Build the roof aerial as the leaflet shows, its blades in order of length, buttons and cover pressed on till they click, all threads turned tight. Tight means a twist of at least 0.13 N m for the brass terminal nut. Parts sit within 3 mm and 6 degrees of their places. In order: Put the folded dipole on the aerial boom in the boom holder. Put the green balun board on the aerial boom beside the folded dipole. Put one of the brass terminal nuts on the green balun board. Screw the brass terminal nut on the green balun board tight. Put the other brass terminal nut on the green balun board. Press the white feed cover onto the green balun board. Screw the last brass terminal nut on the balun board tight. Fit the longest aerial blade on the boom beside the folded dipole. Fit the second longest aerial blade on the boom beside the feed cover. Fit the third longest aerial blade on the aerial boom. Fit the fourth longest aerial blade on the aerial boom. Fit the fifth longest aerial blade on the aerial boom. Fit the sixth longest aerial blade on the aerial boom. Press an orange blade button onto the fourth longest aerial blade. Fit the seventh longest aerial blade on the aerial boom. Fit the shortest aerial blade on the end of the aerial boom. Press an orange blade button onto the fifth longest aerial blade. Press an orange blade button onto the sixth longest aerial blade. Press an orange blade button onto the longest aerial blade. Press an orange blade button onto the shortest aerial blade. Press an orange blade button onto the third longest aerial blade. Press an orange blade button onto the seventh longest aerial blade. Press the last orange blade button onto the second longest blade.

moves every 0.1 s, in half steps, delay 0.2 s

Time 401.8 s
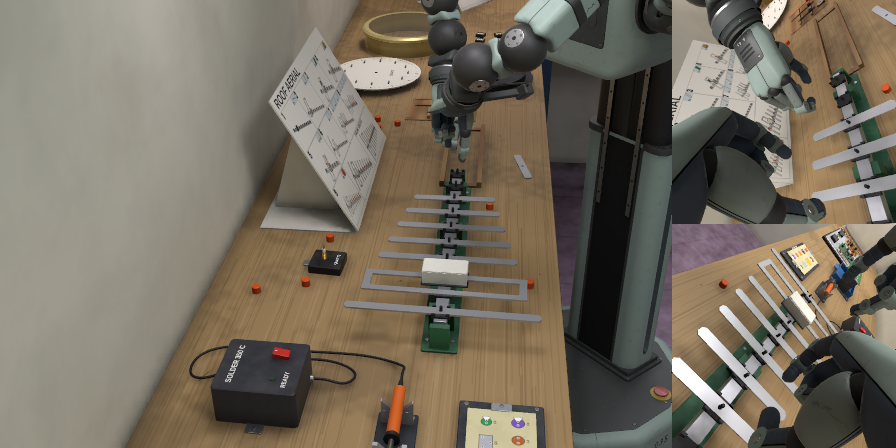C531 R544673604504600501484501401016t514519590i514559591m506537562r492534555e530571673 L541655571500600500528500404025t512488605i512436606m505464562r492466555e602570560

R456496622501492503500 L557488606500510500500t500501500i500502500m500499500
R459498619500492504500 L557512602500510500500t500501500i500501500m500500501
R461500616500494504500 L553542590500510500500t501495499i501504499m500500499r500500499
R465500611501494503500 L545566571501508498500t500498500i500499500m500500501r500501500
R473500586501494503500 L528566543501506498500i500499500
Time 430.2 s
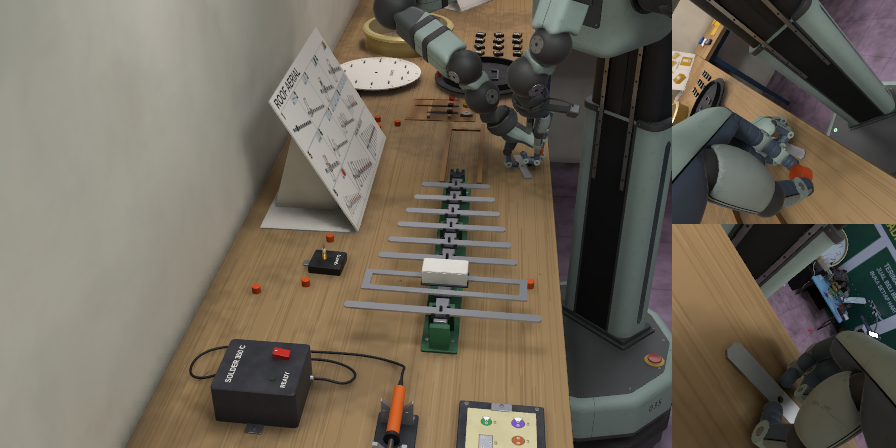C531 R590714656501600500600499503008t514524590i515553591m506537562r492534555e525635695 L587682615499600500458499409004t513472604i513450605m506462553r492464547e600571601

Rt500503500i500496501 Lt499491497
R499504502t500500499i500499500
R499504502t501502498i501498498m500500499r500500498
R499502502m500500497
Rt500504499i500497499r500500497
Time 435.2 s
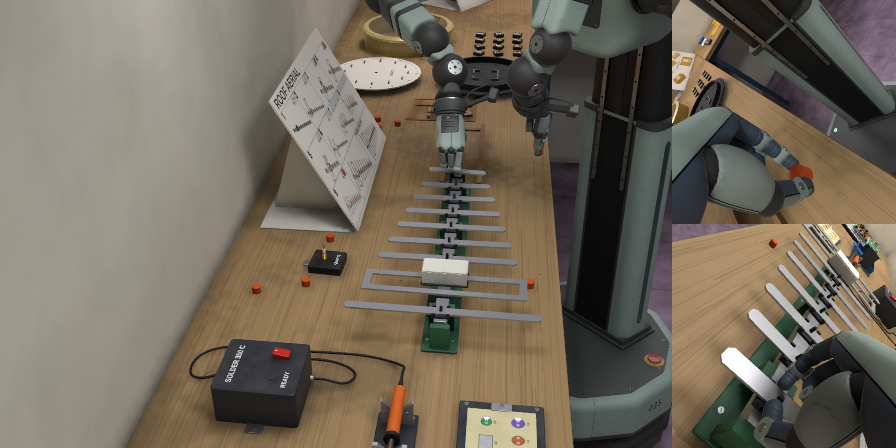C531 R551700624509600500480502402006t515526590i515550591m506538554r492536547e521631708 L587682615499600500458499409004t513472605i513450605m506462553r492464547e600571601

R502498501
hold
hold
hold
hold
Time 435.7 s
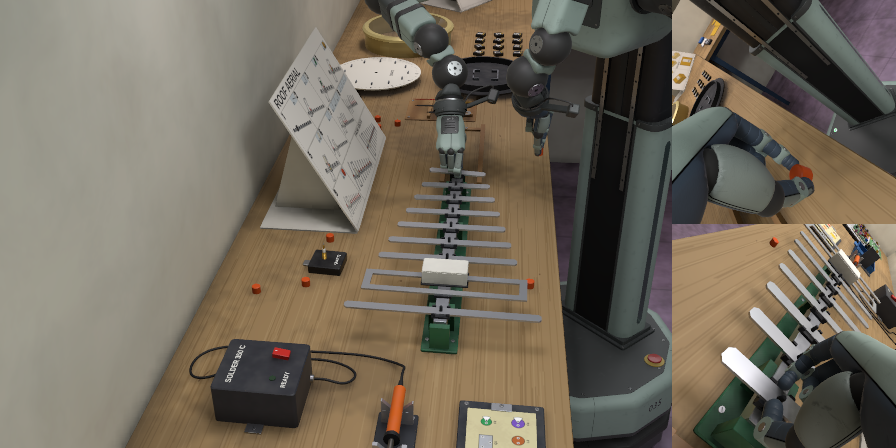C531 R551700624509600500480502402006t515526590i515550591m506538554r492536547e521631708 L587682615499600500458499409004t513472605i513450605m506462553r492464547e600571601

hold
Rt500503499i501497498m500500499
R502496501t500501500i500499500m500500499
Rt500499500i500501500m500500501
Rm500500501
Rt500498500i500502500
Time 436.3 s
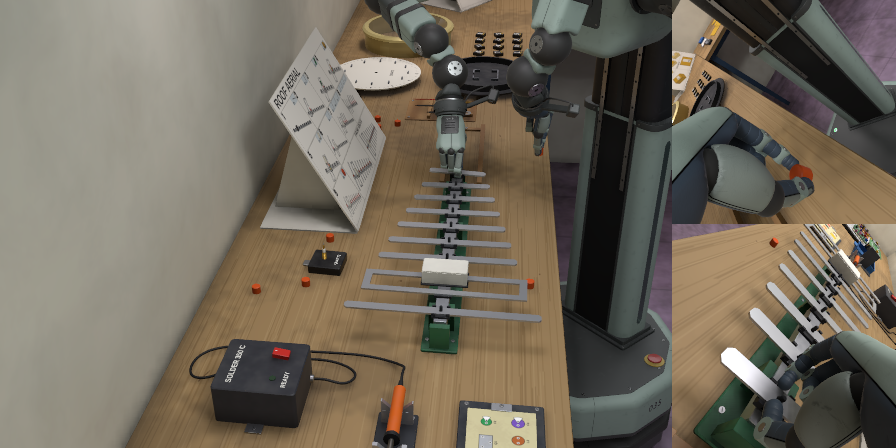C531 R551700624509600500480502402006t515525590i515550591m506538553r492536547e521631708 L587682615499600500458499409004t513472605i513450605m506462553r492464547e600571601

Rt499496500i499506500m500499503r500499503
Rt499496500i499507500m500500505r500499504
Rm500500505r500500505
R502496501t500499500m499500505r500499505 L501500498500498500500
R502486501r500499504 L489500489500488500500
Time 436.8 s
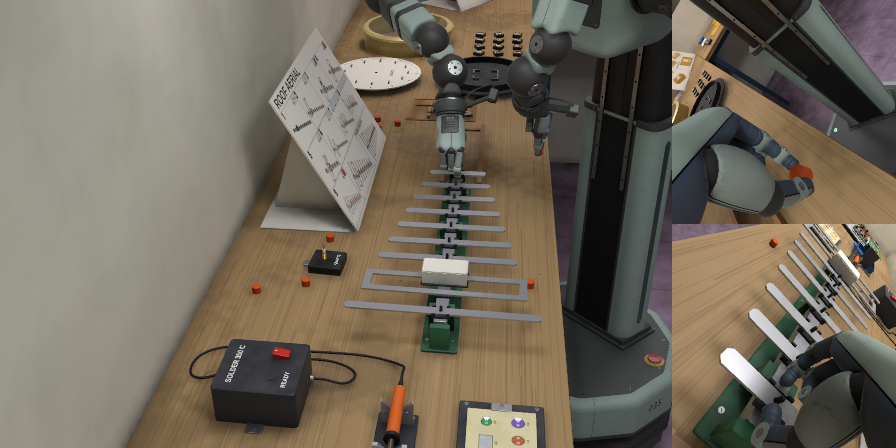C531 R551700624509600500480501402011t514523590i515554592m506537555r492535548e521631708 L587682615499600500458499409004t513472605i513450605m506462553r492464547e600571601

R502472501m500499503r500499503 L475500475500474500500
R502456501 L460500460500460500500
R503448499m500500501 L449500450500448500500
R503450499500500506500 L437500441499440502500
R503454499500500511500e500470483 L431500436499434502500
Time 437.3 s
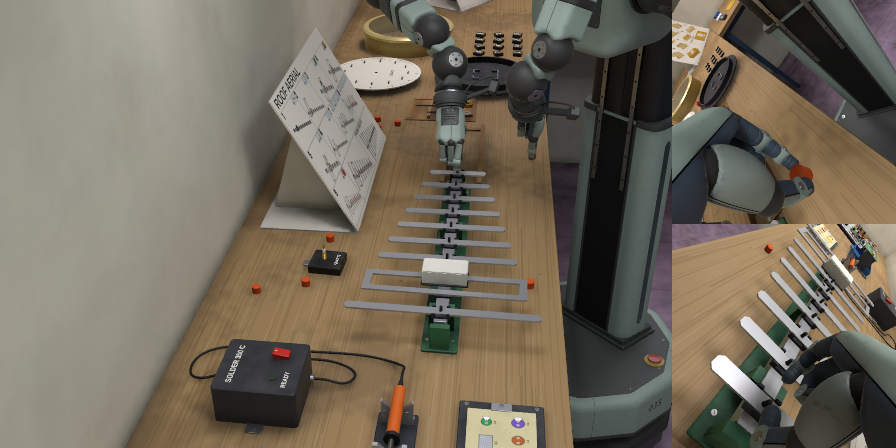C531 R551694625509600500480501402014t514521590i514558592m505536562r492534555e520627708 L581682610500600500475500403004t513472605i513450605m506462553r492464547e602573594

R503464499502500512500e498480482 L429500435500430500500t500491497
R502474501501500509500e501484486 L429500435500430500500
L427500435499430502500
R501496503 L428500437499430502500
L430504438499430502500
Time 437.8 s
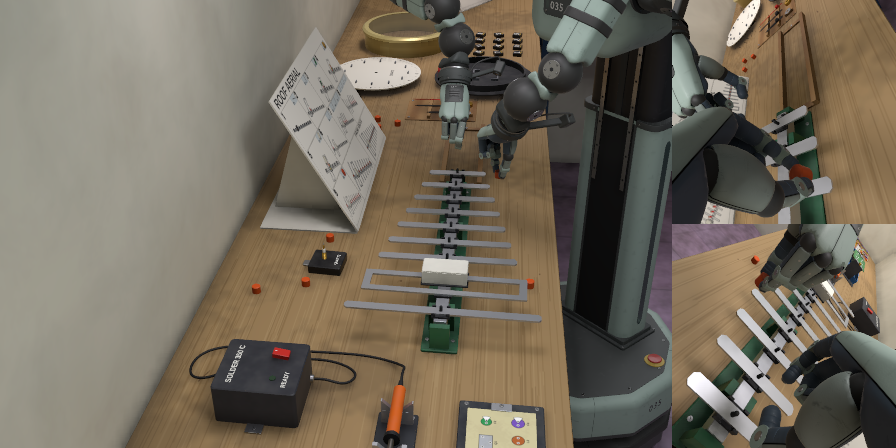C531 R551683624502600500480500402014t514521590i514558592m505537562r492534555e520619704 L562683593500600500537500407004t513472604i513450605m506462553r492464547e610580580

L435512442500436500500
L444520450500444500500
L458524464499454502500
L476526480499470502500
L490524492500488500500
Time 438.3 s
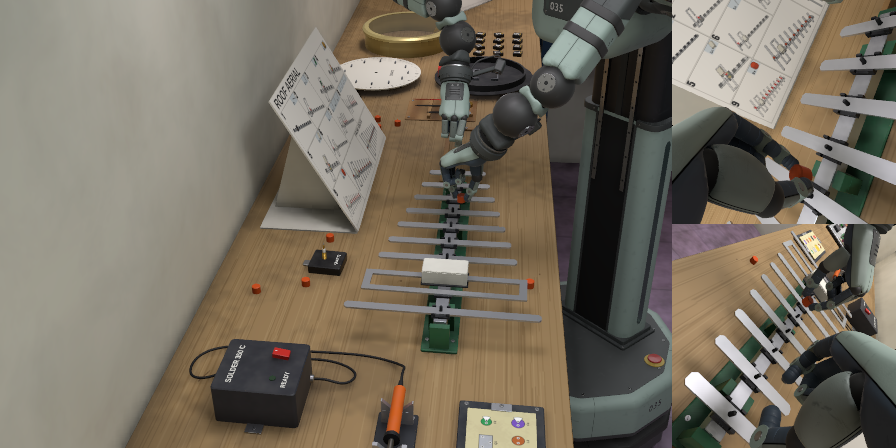C531 R551683624501600500480500402014t514521590i514558592m505537562r492534555e520619704 L545685577500600500581500441004t513472604i513450605m506462553r492464547e611588575

L499514497
hold
hold
hold
L501498503
hold
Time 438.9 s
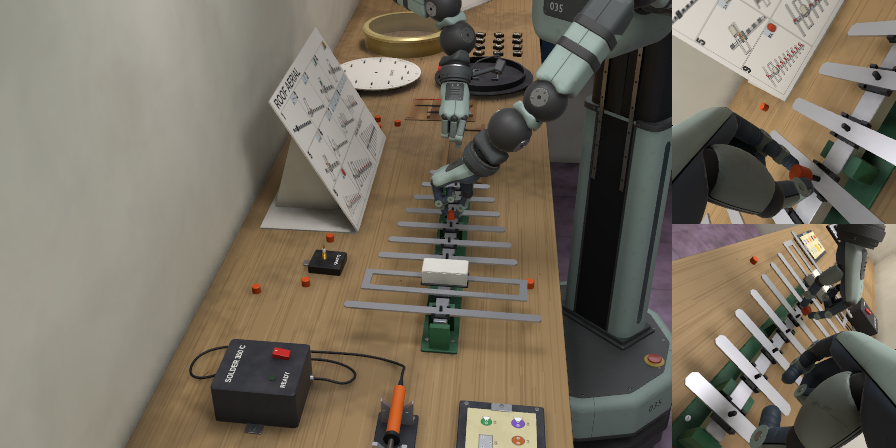C531 R551683624501600500480500402014t514521590i514558592m505537562r492534555e520619704 L540691573500600500590501457004t513472604i513450605m506462553r492464547e609592574

L501498503
L501498503
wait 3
L503502503
L503504503
L503506503
L502506501497500501500
L502506501
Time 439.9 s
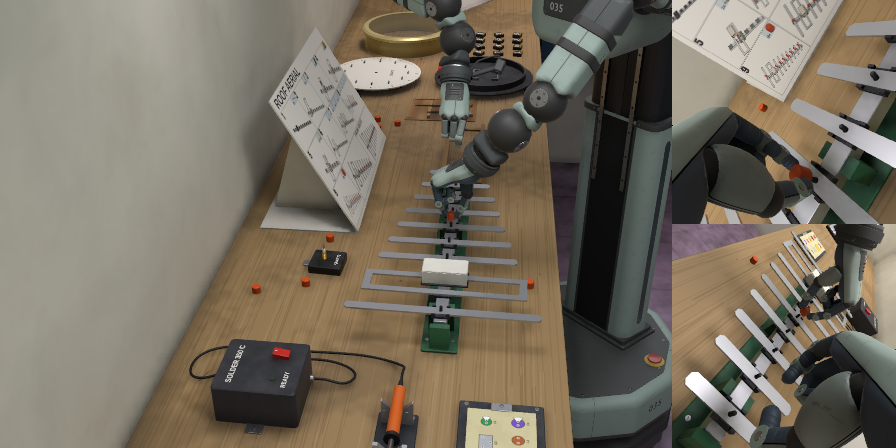C531 R551683624501600500480500402014t514521590i514558592m505537562r492534555e520619704 L540691573500600500590501457004t513472604i513450605m506462553r492464547e609592574

L501508503
L501508503
L502508501
L502508501
L504506501
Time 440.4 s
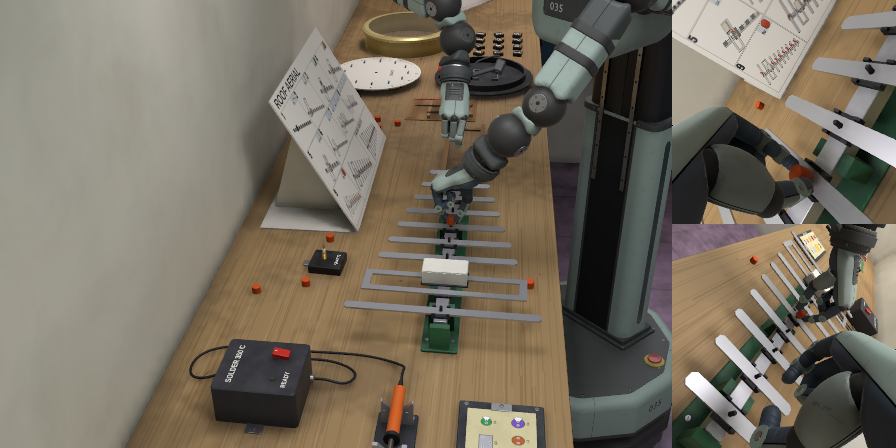C531 R551683624501600500480500402014t514521590i514558592m505537562r492534555e520619704 L540694573499600499590500457004t513472604i513450605m506462553r492464547e608594574

hold
hold
hold
hold
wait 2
L502500501
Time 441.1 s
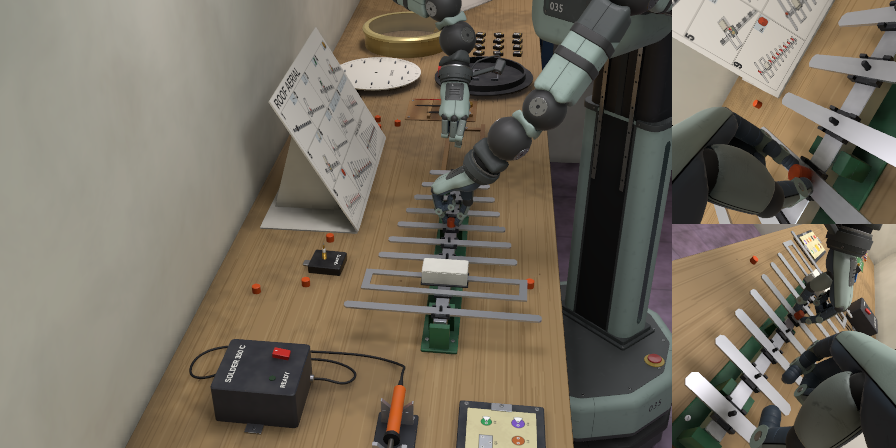C531 R551683624501600500480500402014t514521590i514558592m505537562r492534555e520619704 L540695573499600499590500457003t513472604i513449605m506462553r492464547e608595574

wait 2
Lt500494498i501507498
Lt500498499i500502499
Lt500501500i500499500
hold
Lt500501500i500499500
Lt500501500
Lt500503500i500497500
Lt500505500i500495500m500501502r500501502
Lm500502504r500501504
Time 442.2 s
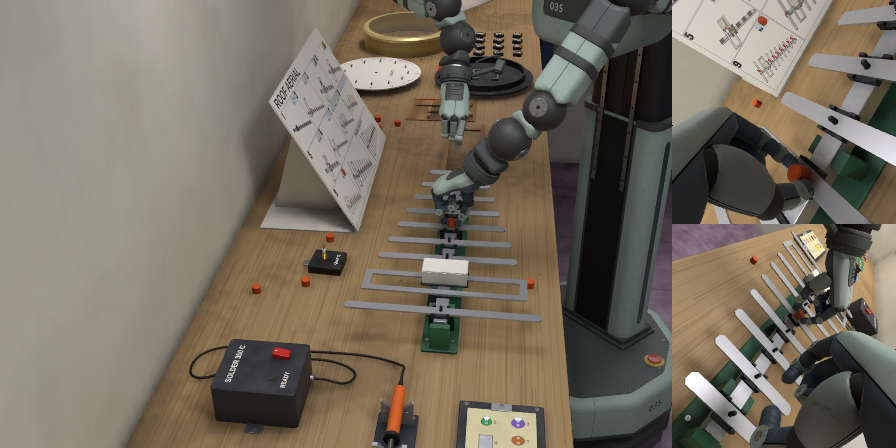C531 R551683624501600500480500402014t514521590i514558592m505537562r492534555e520619704 L541695573499600499590500457007t513474604i513447605m506462553r492464547e608595574

L501496503m500502506r500500505
Lm500501506r500501505
Lt500501500m500499505r500501504
L504494501m500500502r500501503
L504488501m500499502
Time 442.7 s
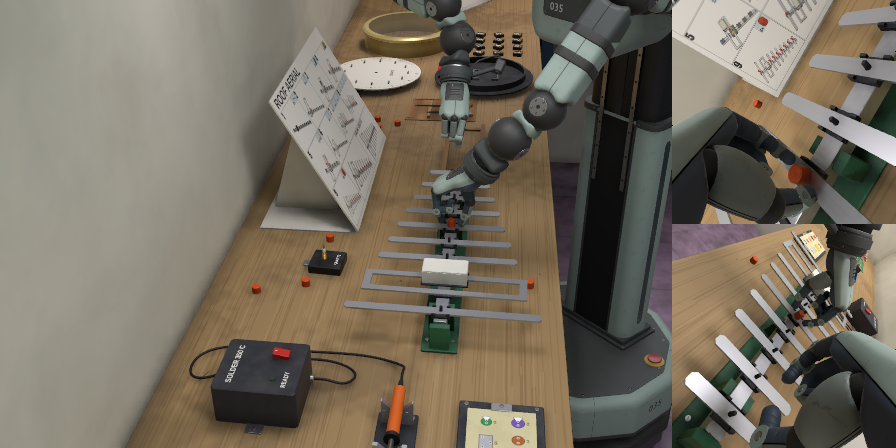C531 R551683624501600500480500402014t514521590i514558592m505537562r492534555e520619704 L540695573499600499590500457012t513478604i513442605m506464560r492466553e608595574

L501484503r500500501
L497482503
L491482505
L484488509
L479496511
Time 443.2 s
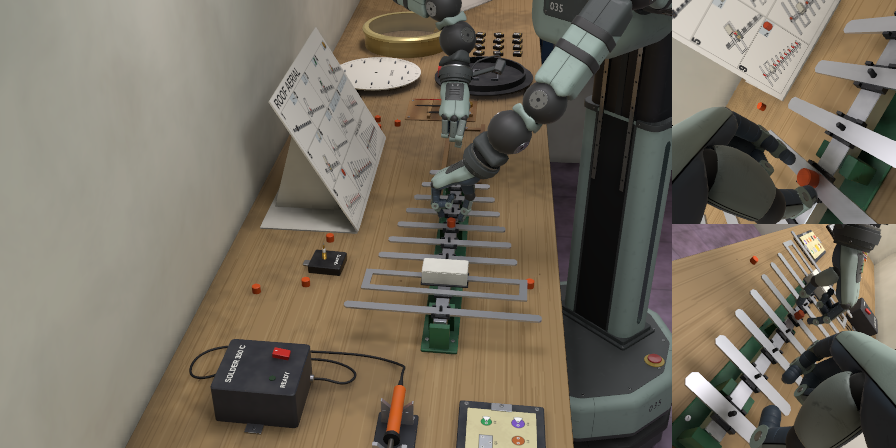C531 R551683624501600500480500402014t514521590i514558592m505537562r492534555e520619704 L540691573499600499590500457014t512479604i513442605m506463562r492466555e608593574

L484504509
L493506506
L499508502
L502508501
L504510501
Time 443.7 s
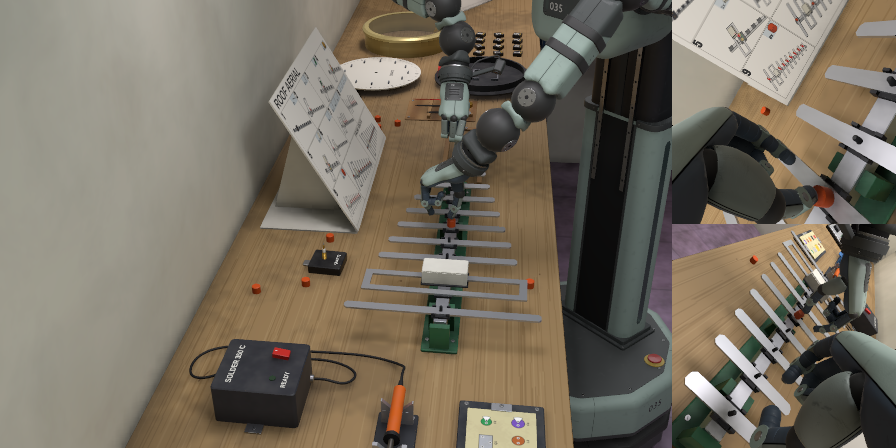C531 R551683624501600500480500402014t514521590i514558592m505537562r492534555e520619704 L536692575499600499590500457014t512479604i513442605m506463562r492466555e606594576

L504514501
L504518501
L504522500t500500501
hold
L506522500
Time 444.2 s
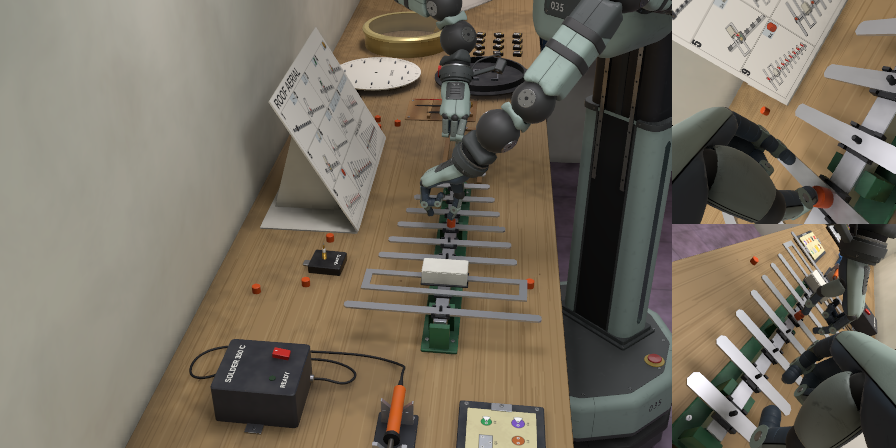C531 R551683624501600500480500402014t514521590i514558592m505537562r492534555e520619704 L536692575499600499590501457014t513479604i513442605m506463562r492466555e606595576

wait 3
Lt500499501
L506524500
L506526500t500498500
L508528501t499498500
hold
hold
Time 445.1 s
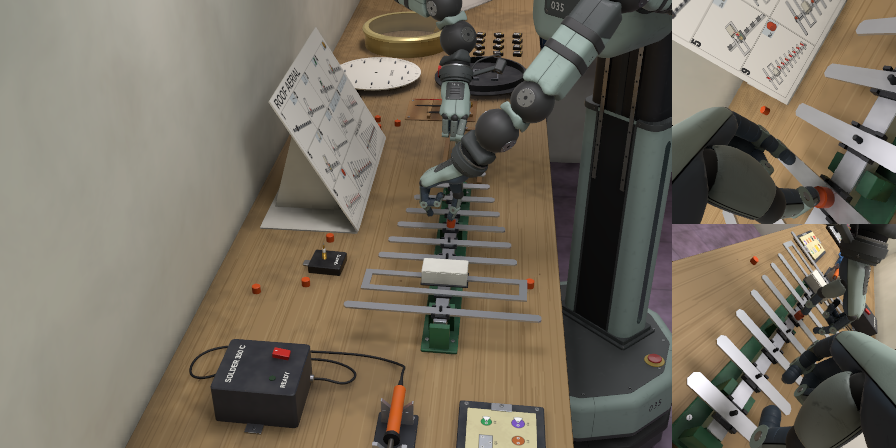C531 R551683624501600500480500402014t514521590i514558592m505537562r492534555e520619704 L536692575499600498590500457015t513480605i513442605m506463562r492466555e605595576

hold
L507530498t500497500
hold
L509532499t499497500
L508534501
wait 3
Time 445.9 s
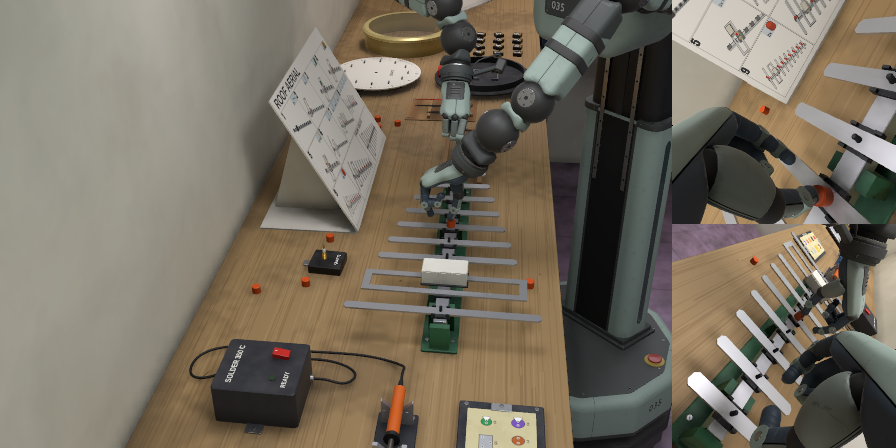C531 R551683624501600500480500402014t514521590i514558592m505537562r492534555e520619704 L536692575499600498590500457014t513479605i513442605m506463562r492466555e605595576

L507534498t499498500
L509536499
L508538501t498498500
L508540501
hold
hold
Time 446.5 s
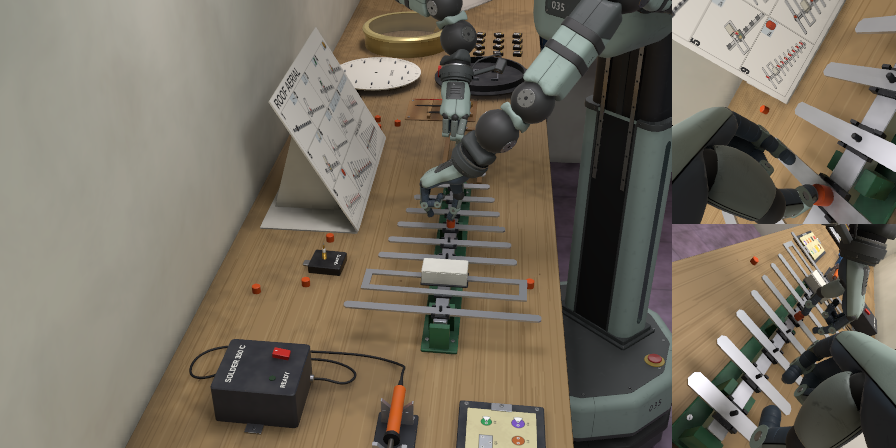C531 R551683624501600500480500402014t514521590i514558592m505537562r492534555e520619704 L536692575499600498590500457014t513479604i513442605m506463562r492466555e605596576

hold
Rt500500501i500501502
Rt501495507i499507508
Rt500484513i498518513
Rt501473512i499524510
Rt499476506i500520504
Rt498484500i501513499
Lt498499501
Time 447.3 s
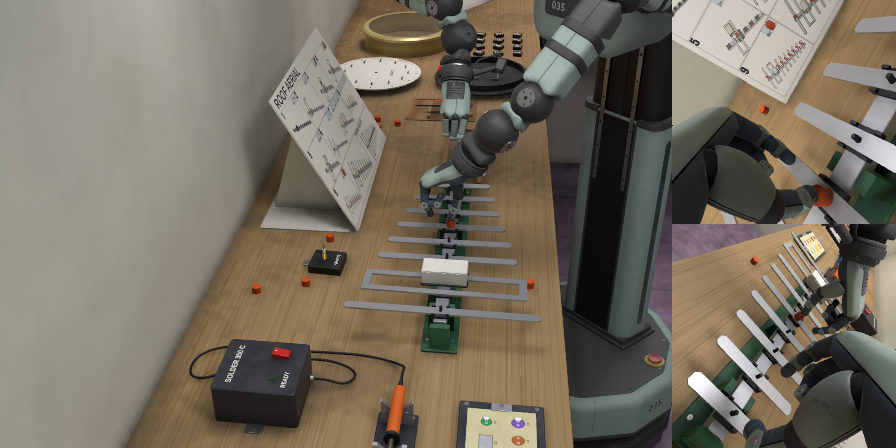C531 R551683625501600500480500402038t515506603i512576605m505537562r492534555e520619704 L536692575499600498590500457014t513479604i513442605m506463562r492466555e605596576

hold
hold
Rt500499500
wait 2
R498502499i500499500 L509536499
R494504515500498500500t500504501i500496501 L509520499
R489506532t500507502i500493501 L509496499t498498501
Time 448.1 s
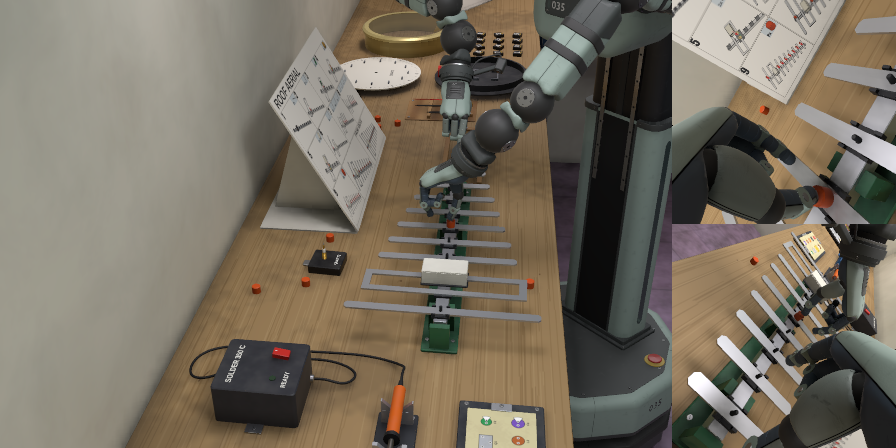C531 R551683625501600500480500402060t513489603i513588604m505537562r492534555e520619704 L536692575499600498590500457014t513479604i513442605m506463562r492466555e605596576

R485506554500496500500t500510501i500493500 L504462500
R484506573500494500500t500511500i499493499 L502424501t499501501e527450498
R483508592499492502500t500511500 L507394505501496503500t501501500
R481510604499490502500t500510500i500495499 L512386503499486502500t502502499
R474514615500490500500t500510500i500493500e532510644 L520390487500464500500
